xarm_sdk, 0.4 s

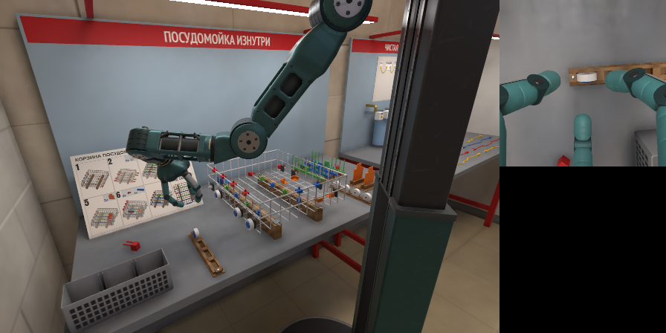R 486 22 156, -24 -23 -94, -24 96 -17, 48, tips 0 -32 153, 28 16 152, -28 16 153. Base. Camera 105 633 505, 26 -90 -34, -96 -27 -4
arm.set_servo_cartesian([486.4, 22.3, 156.4, -169.6, -16.7, -168.9])
arm.set_gripper_position(277)
arm.move_thumb(0.0, -32.2, 152.6)
arm.move_index(28.0, 16.2, 152.5)
arm.move_middle(-28.1, 16.2, 152.9)
base.move(0.0, 0.0, 0.0)

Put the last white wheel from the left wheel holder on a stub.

arm.set_servo_cartesian([484.7, 24.7, 159.2, -169.6, -17.5, -166.7])
arm.set_gripper_position(276)
arm.move_thumb(0.0, -32.7, 152.7)
arm.move_index(28.1, 15.8, 152.5)
arm.move_middle(-27.8, 16.6, 153.0)
